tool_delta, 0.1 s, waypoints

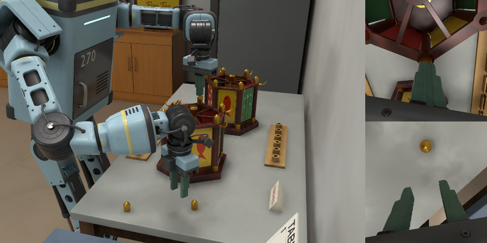R -8 607 874, -1 100 0, 60 1 -80, 36. L 61 450 1233, 1 100 1, -82 0 57, 0. Base. Camera 690, 0 42 91, 100 0 0

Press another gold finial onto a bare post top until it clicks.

R540510531500500494500 L500500500500501500501 B500500500
